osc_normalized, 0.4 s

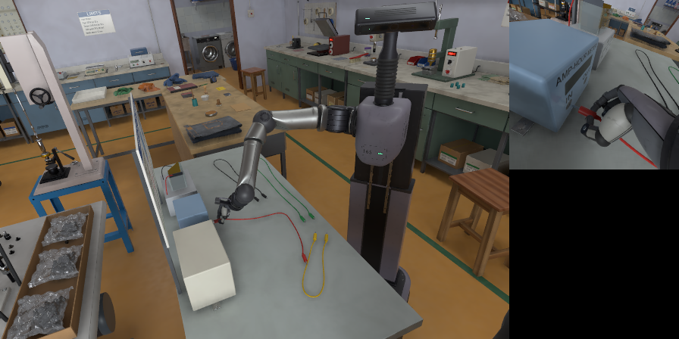R 489 -477 854, 45 -27 -85, -65 -75 -11, 3, tips 15 27 91, 16 47 92, 5 38 52, -8 37 47. Base. Camera 1168 213 1606, -71 -51 -49, -54 84 -10

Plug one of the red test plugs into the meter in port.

[0.042, -0.029, -0.002, 0.000, 0.000, 0.000, 1.00, 0.000, 0.000, 0.000, 0.000, 0.000, 0.000, 0.000, 0.000, 0.000, 0.000, 0.000, 0.000, 0.000, 0.000, 0.000]
